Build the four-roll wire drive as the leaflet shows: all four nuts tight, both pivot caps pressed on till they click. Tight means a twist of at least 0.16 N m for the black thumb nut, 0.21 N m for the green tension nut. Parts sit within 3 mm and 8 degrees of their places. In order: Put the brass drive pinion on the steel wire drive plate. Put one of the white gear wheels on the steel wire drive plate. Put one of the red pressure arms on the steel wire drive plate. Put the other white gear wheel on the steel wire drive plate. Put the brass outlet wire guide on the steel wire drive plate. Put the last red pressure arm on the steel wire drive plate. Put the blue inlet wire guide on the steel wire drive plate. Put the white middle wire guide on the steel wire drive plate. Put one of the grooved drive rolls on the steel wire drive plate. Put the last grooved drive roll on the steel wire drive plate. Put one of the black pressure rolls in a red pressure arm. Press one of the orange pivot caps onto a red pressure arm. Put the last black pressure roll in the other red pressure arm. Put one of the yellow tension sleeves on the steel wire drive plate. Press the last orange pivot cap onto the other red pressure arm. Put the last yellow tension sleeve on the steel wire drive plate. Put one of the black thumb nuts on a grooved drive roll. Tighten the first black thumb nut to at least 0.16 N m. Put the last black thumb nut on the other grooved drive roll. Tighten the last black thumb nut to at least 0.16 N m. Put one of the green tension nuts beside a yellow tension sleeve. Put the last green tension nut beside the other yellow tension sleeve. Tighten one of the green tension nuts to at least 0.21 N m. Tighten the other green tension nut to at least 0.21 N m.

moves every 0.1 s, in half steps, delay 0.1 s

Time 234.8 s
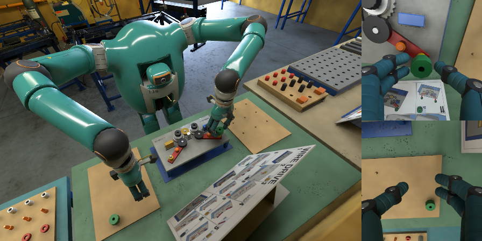C548 R455632299501600500550500413040t500471645i512528646m488528646e397554342 L531633357500600500586500552037t500528645i512473647m488473647e566563421

R424540441500448500500e470534493
R424542443500448500500e476538491
R428538447500450500500
R444528458498460500500
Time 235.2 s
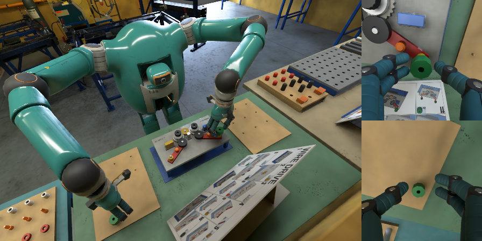C548 R438641286501600501579500439040t500471645i512528646m488528646e391562340 L531634357500600500586500552037t500528645i512473647m488473647e566564421

R463520471498472500500
R481510485
R496502496500496500500
hold
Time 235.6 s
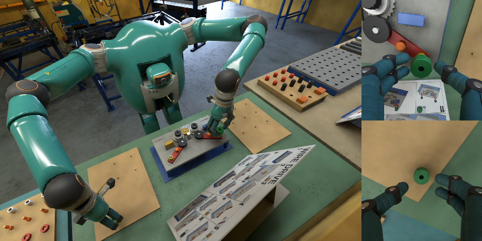C548 R431644281501600500588499453040t500471645i512528646m488528646e389567339 L531633357500600500586500552037t500528645i512473647m488473647e566563421

hold
R498518500
R498534500498500502500
R498544502
R498544502
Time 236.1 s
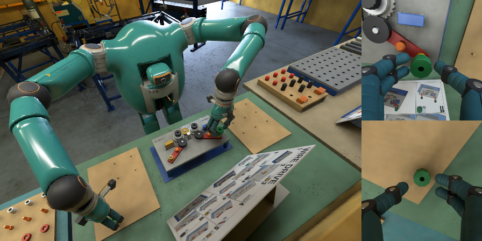C548 R431647281501600500588499453040t500471645i512528646m488528646e389568339 L531633357500600500586500552037t500528645i512473647m488473647e566564421

R498536500
R500522500
R500510500
hold
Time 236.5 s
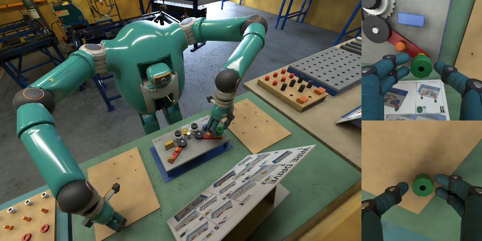C548 R431655281500600500588500453040t500471645i512528646m488528646e389572338 L531633357500600500586500552037t500528645i512473647m488473647e566563421

hold
Rt500503500i500497500m500496500
Rt500504500i500496500
Rt500504500m500496500
Rt500504500i500496500m500496500
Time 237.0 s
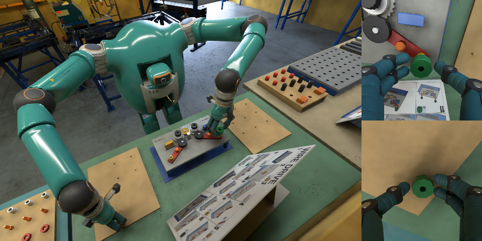C548 R431656281500600499588500453034t500474645i512525646m488525646e389573338 L531633357500600500586500552037t500528645i512473647m488473647e566563421

Rt500504500m500496500
Rt500504500i500496500m500496500
Rt500504500m500496500
Rt500499500i500496500m500501500
